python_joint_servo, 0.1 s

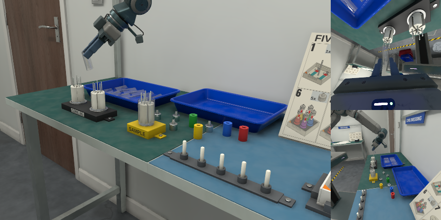R joints -15 49 -3 81 -149 -87 13, 516 216 187, -60 37 -71, -30 -93 -22, 20. Torso joints 573. Base. Camera 210 -678 304, 53 79 -31, 83 -55 2
arm.servo_j([-0.254, 0.863, -0.049, 1.407, -2.596, -1.516, 0.223])
arm.gripper.move(0.020)
torso.move(0.573)
base.move(0.000, 0.000, 0.000)

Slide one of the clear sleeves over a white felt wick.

arm.servo_j([-0.300, 0.954, -0.071, 1.309, -2.620, -1.708, 0.404])
arm.gripper.move(0.018)
